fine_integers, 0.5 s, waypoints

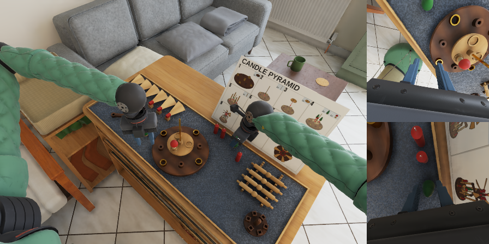R 771 -20 805, 0 21 -98, 100 -2 0, 37. L 503 211 893, 1 -11 -99, 67 -74 9, 37. Camera 245 -160 1566, 48 38 -79, 63 -77 2
77126,-1961,80531,-21304,-20938,-2247,3669,50264,21070,89319,28369,10831,-421,3733

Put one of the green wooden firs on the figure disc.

77150,-2081,80594,-21297,-20932,-2263,0,56001,29468,89256,25648,13798,-4747,3733
